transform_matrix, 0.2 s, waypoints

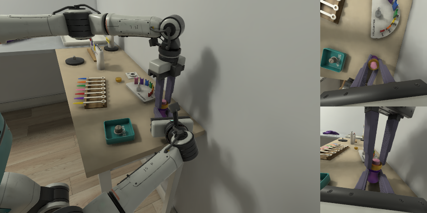R 595 109 21, 19 94 -29, 98 -20 0, 32. L 593 99 69, 0 0 -100, 92 39 0, 40. Base. Camera 333 -380 437, 38 72 -58, 91 -40 10
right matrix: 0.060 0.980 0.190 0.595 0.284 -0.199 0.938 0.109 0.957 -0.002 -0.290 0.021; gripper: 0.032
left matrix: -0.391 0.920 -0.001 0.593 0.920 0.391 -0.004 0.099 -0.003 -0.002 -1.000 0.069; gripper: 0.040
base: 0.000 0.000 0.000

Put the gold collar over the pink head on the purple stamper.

right matrix: 0.059 0.980 0.190 0.595 0.284 -0.199 0.938 0.109 0.957 -0.002 -0.290 0.021; gripper: 0.000
left matrix: 0.063 0.998 -0.002 0.593 0.998 -0.063 -0.003 0.099 -0.003 -0.002 -1.000 0.068; gripper: 0.030
